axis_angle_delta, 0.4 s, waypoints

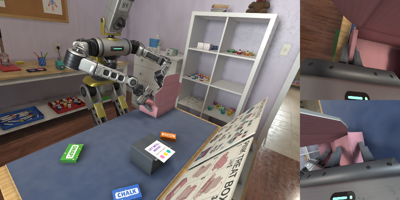R 521 -58 73, 39 55 -73, 2 -80 -60, 50. L 518 146 38, 57 1 -82, 1 -100 0, 9. Base. Camera 1021 -754 494, -55 73 -41, 76 64 11

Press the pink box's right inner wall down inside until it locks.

right position: -0.1 0.7 -3.3; rotation: -0.98 -0.19 -0.10 26.1; gripper: 4.4
left position: 0.1 -0.1 0.0; rotation: -0.17 -0.93 -0.34 0.6; gripper: 0.7
base: 0.0 0.0 0.0
